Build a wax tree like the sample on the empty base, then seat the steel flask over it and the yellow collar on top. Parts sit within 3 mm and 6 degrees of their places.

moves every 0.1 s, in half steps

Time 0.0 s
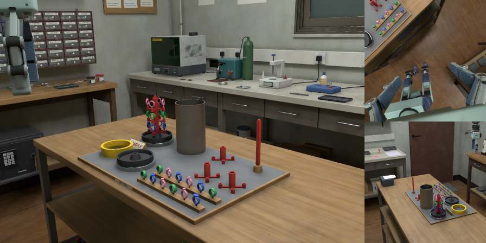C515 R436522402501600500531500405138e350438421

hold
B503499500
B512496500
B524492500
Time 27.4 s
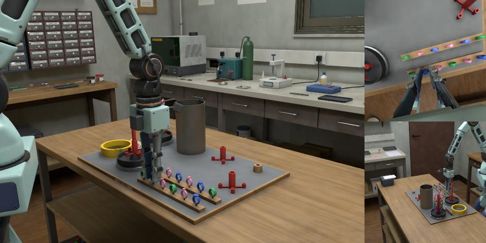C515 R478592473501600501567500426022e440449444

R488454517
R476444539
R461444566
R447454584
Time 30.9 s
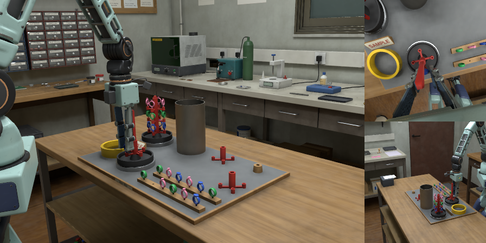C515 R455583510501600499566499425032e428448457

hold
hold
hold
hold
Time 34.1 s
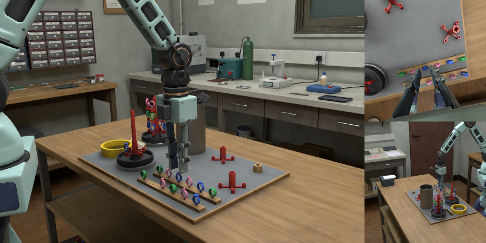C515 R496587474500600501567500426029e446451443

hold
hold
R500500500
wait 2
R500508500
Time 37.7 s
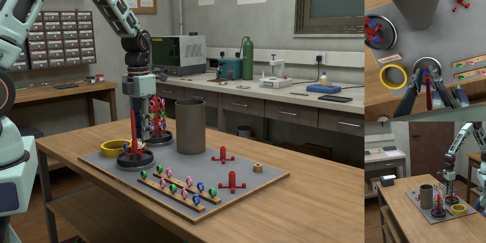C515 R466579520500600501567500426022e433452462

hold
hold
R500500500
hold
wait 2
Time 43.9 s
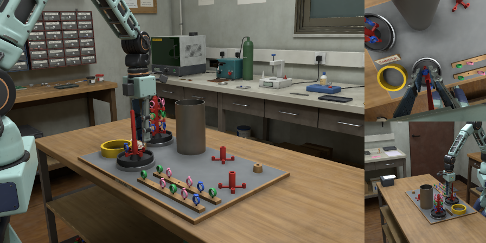C515 R466580520501600498567497426022e433453464

hold
hold
hold
R500504500
R500508500502500499500
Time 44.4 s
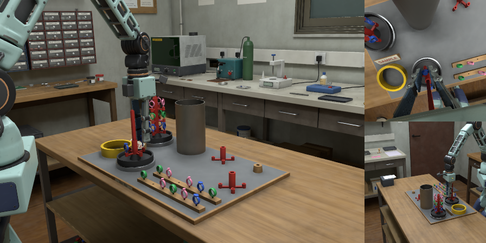C515 R466581520502600498567497426022e433453464

R500510500
R500510500
R500510500
R500508500
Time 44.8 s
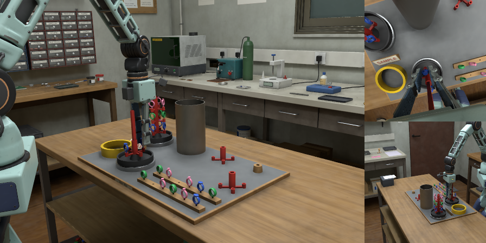C515 R466583520502600499567498426022e433454464

hold
R500502500
hold
hold
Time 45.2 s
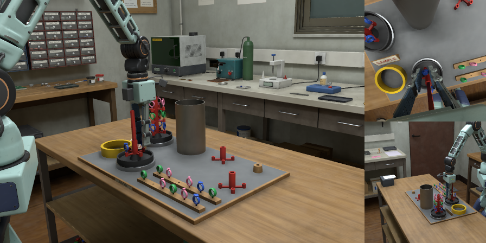C515 R466584520502600499567498426022e433454465

hold
hold
hold
R500500500500500500513
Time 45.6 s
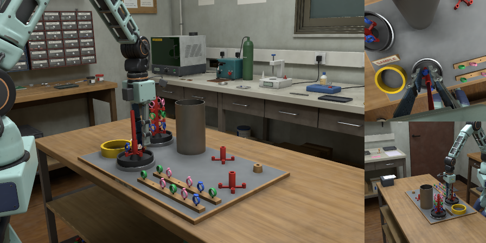C515 R466584520502600499567498426022e433454465

hold
hold
hold
hold
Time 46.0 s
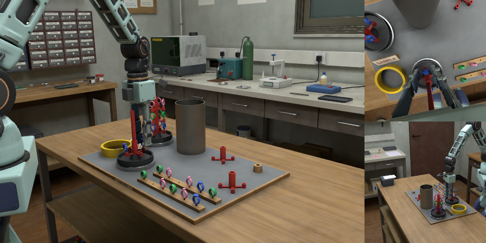C515 R466584520502600499567498426035e433454465

hold
hold
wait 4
R502500501501502504500
R502500501501504509500
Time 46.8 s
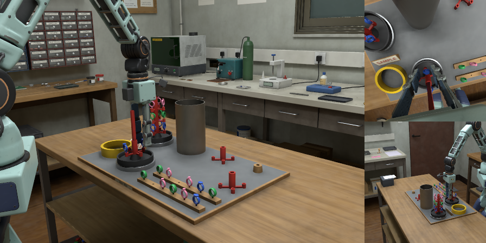C515 R466584520501600499566499425035e434454465

R502500501
hold
hold
hold
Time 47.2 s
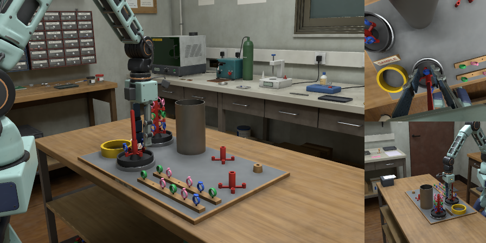C515 R466584521498600499565501424035e435455464

hold
hold
R500500500500500500486
hold
hold
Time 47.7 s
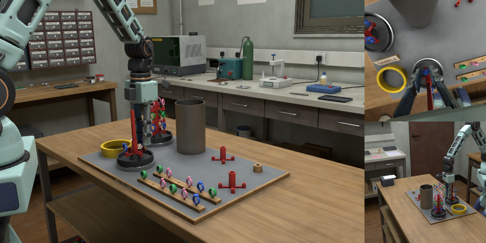C515 R466584521498600499565501424022e435455464

hold
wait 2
R500494500
R500490500
R500488500
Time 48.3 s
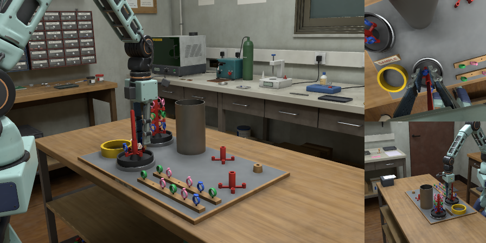C515 R466582520498600499565501424022e435454464

R500488500
hold
hold
R500498500502498499500
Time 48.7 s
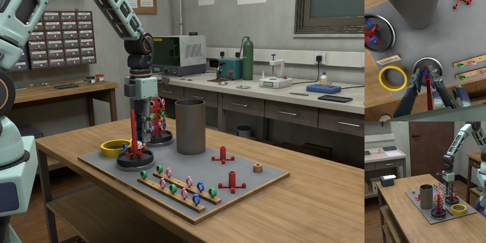C515 R466581521498600499565501424022e434454463

R501496498502494499500
R499496498
hold
hold
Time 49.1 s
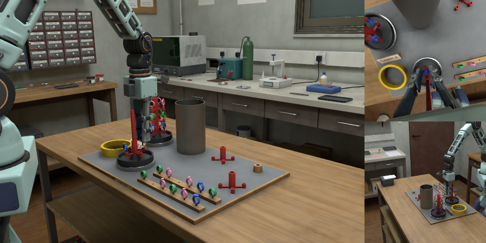C515 R466580520499600500567501426022e434453462

hold
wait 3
R500504500
R500508500
R500512500
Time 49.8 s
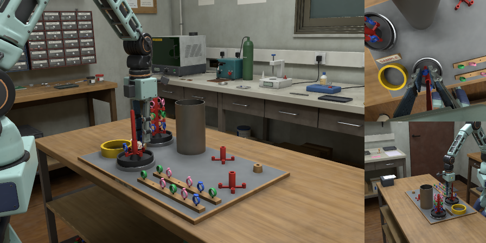C515 R466581520499600501567501426022e434453463

R500512500500498500500
R500508500
R500506500
R500504500
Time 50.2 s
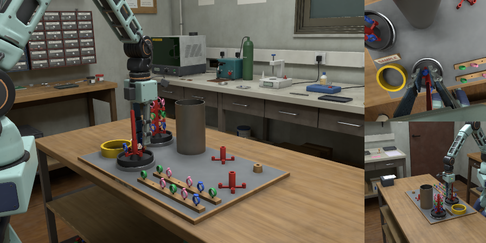C515 R466583520499600500568501427022e435454463

hold
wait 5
R500500500500500500513
hold
hold
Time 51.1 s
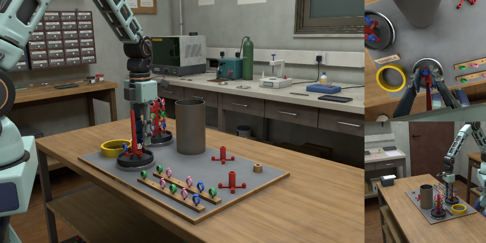C515 R466583520499600500568501427032e435454463

hold
hold
hold
hold
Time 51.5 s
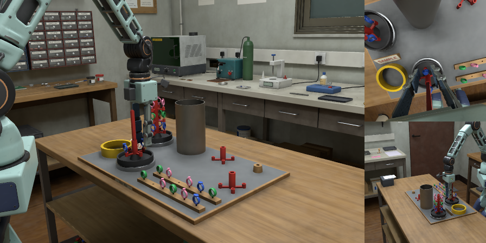C515 R466583520499600500568501427035e435454464

hold
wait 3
R500486500
R500466500
R500436500
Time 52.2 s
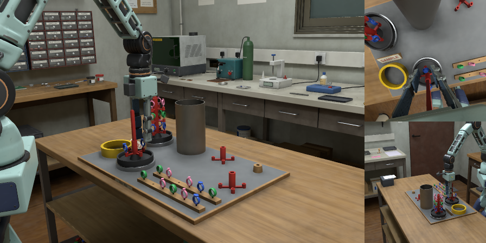C515 R466578520499600500568501427035e434453462

R500410500
R496392499
R492388493501502498500
R484400485503506497500
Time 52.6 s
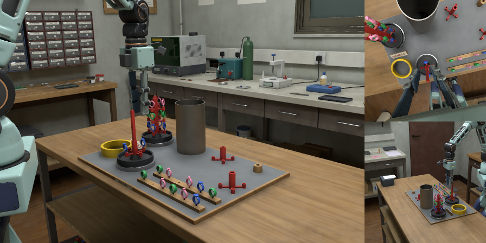C515 R465555519500600502567501426035e426446453

R472418475504506495500
R462452466504506495500
R457486462504506495500
R460532465503506497500
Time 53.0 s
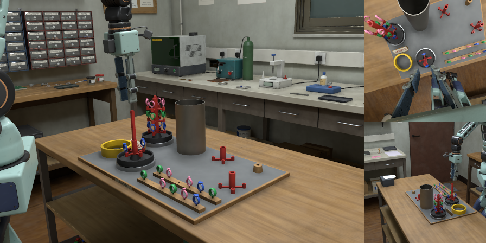C515 R457548512505600505564501423035e415440441

R469568472504506495500
R482594484
R490602493501504496500
R497594497
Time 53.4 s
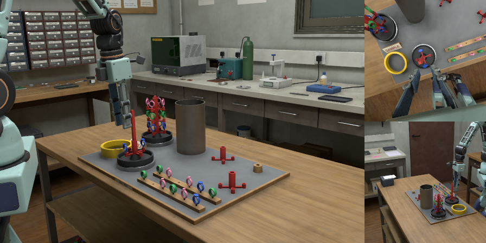C515 R453568509508600506561500421035e416441444

R499576498
R501550498
R500530500
R498512499
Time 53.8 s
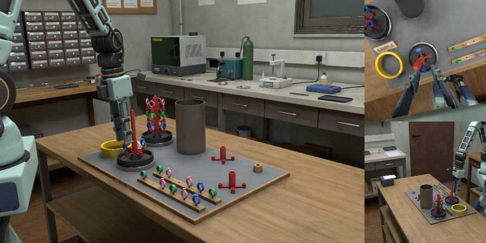C515 R453578509508599507561500421035e421444450

hold
R500500500
hold
hold
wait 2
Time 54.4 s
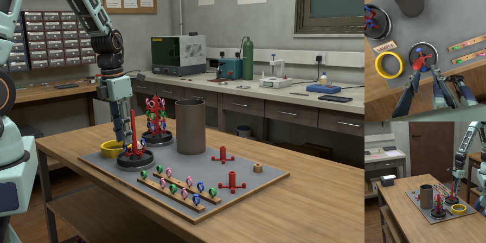C515 R453578509508599507561500421035e421444451

R500508500
R500518500500498500500
R500524500
R502524501
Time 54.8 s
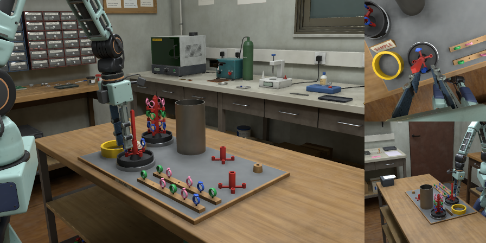C515 R453582509508599507562500421035e423445453

R500518500
R500510500
R500504500
hold
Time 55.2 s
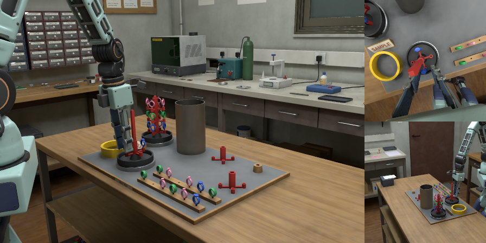C515 R453584509508599507562500421035e424446454

hold
hold
hold
R500500500500500500486
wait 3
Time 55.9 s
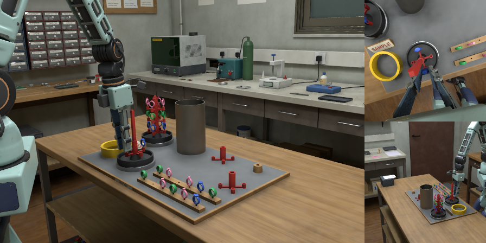C515 R453584509508599507562500421022e424446454

hold
hold
R500494500
R500490500
R500488500
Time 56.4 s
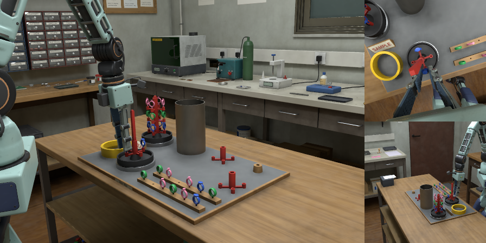C515 R453583509508599507562500421022e423445454

R500488500
hold
hold
R502500501496496505500
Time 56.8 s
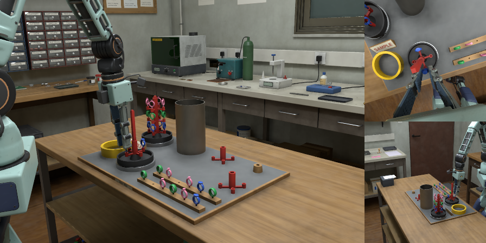C515 R453581509508599507562500421022e423445453

R504498501493492510500
R506498502492492512500
R503496503493492510500
R499498502496494507500
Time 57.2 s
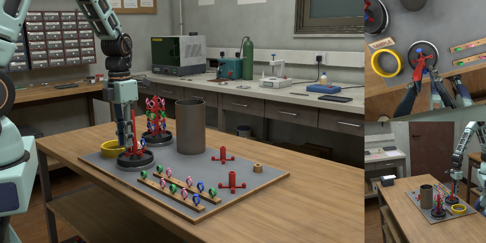C515 R454580509500600501566501425022e427447454

hold
hold
hold
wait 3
R502504501499502502500
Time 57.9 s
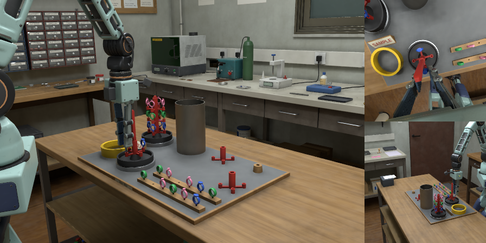C515 R454580509499600501567502426022e428447454

R502508501498502501500
R502510501
R499510502
R500508500
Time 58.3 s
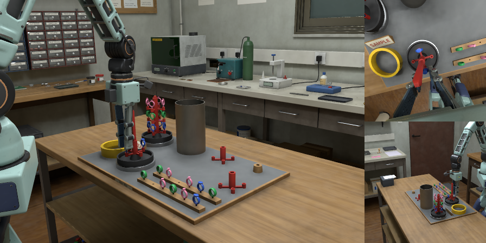C515 R454582509498600500566501425022e429448456

R500506500
R500504500
R500504500
hold
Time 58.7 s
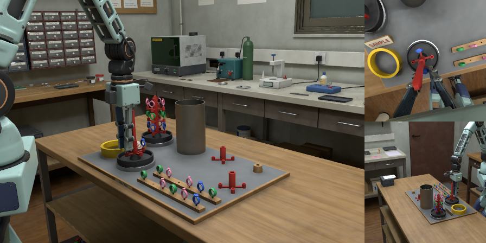C515 R454583509498600500566501425022e429448457

hold
hold
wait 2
R500500500500500500513
hold
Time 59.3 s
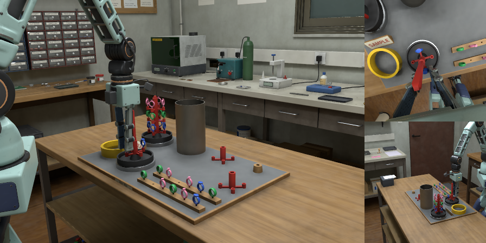C515 R454584509498600500566501425028e429448457

hold
hold
hold
hold
hold
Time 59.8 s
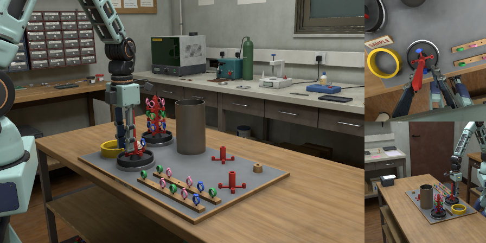C515 R454584509498600500566501425035e429448457

hold
hold
hold
hold
R500486500
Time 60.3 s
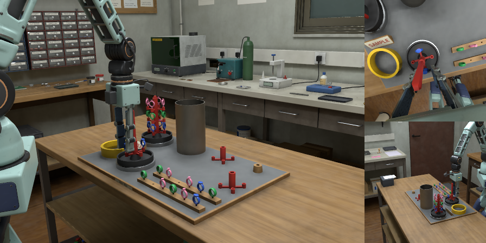C515 R454583509498600500566501425035e429448457

R501470498
R499454489
R497448474500500500494
R498464451
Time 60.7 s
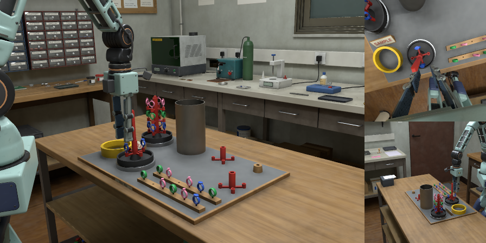C515 R454574505498600500566501425030e425445450

R503488430
R531506419
R558512419
R582516424500498500500
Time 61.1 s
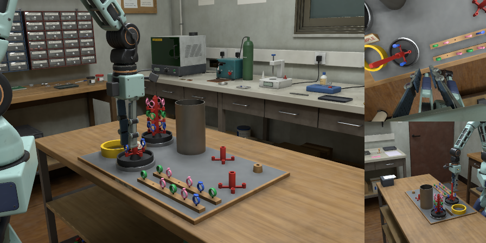C515 R463575489498600500566501425029e423442442

R590516431
R597516435
R598516438499500498500
R598516438
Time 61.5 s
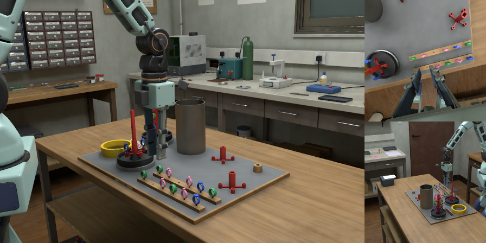C515 R484578475499600500567501426029e433445440

R596516439
R594516439501498496500
R590516444
R575520454
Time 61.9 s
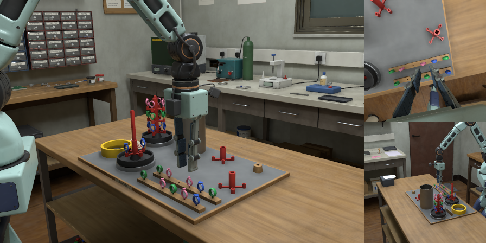C515 R504582462500600501568501426029e445450437

R557526465
R531526480
R513520491
R502510501
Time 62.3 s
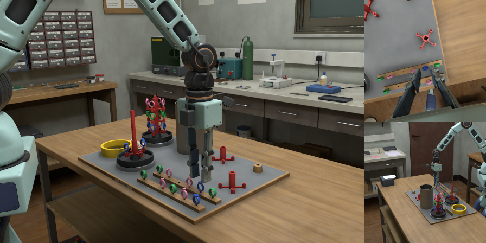C515 R510587458500600501568501426029e452454436

R500504500
hold
hold
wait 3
R499508502
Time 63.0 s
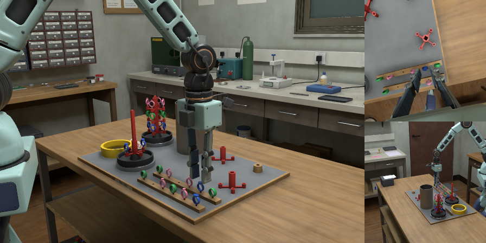C515 R510587458500600501568500426029e452454436

R499518502
R500526500
R500528500
R500520500
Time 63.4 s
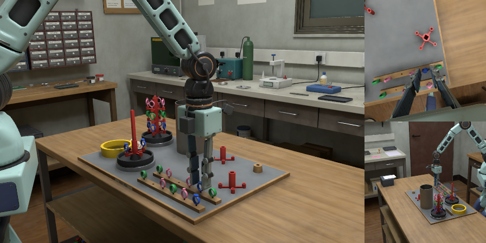C515 R510592459500600501568500426029e455456437

R500512500
hold
R500502500
R500500500500500500492
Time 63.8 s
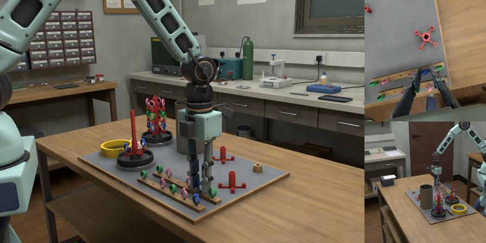C515 R510594459500600501568500426029e456457438

hold
hold
hold
hold
hold
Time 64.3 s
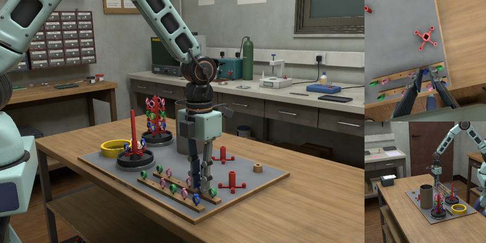C515 R510594459500600501568500426022e456457438

R500486500
R497470503
R484452512
R468442524500504500500
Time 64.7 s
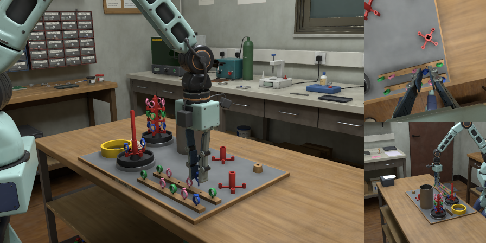C515 R508586460501600501567500426022e452454437

R444448539498518499500
R425458555498534499500
R412472561499548502500
R412484561499556502500
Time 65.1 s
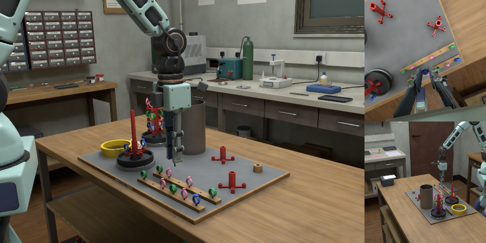C515 R491578472501600500544500410022e437447440

R412492561499558502500
R412494563499560502500
R412496563502560501500
R414496562502560501500
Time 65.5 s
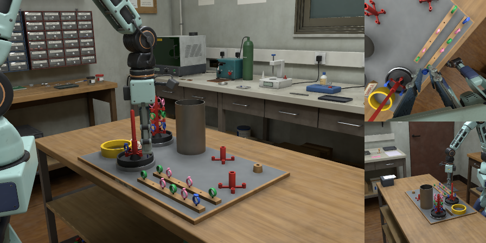C515 R472577485501600500502500400022e426443445

R414496562499560502500
R414496564499560502500
R415498566502560501500
R422496570502560501500
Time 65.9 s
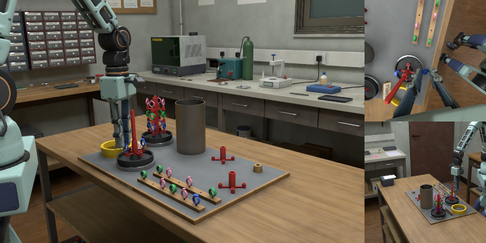C515 R453576499501600500459500409022e418442449

R442496572502554501500
R465498573502548501500
R501500567501540502500
R532502560501530502500
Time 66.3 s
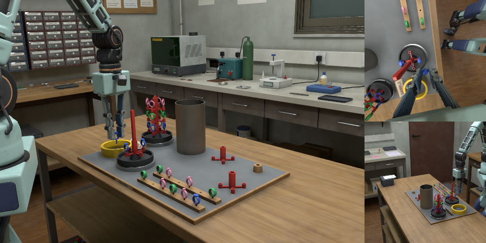C515 R448575514500600500431500428022e416445457

R544510547502520501500
R538518533500510500500
R524518518
R510516507
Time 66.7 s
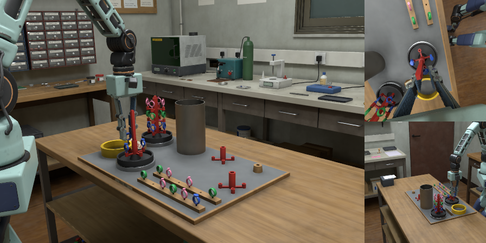C515 R455579520500600500426499432022e421450465

R503510503502500499500
hold
R500500500
hold
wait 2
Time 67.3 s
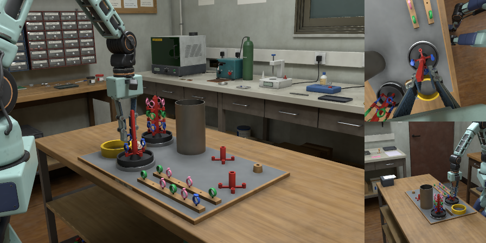C515 R455580521500600501426500433022e422450465

hold
R500504500
R498510499
R498514499
R500512500
